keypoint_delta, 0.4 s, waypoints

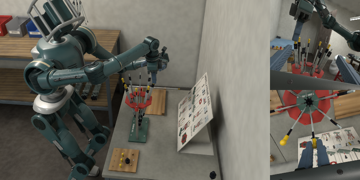R 85 790 1201, 9 100 1, 13 -2 99, 10. L 78 805 1361, -42 -23 -88, -90 -1 43, 100. Base. Camera 1149, -1 58 82, 100 2 0

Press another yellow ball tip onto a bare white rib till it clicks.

R502504500496500511494500490 L501500500500500499500500499 B500500500
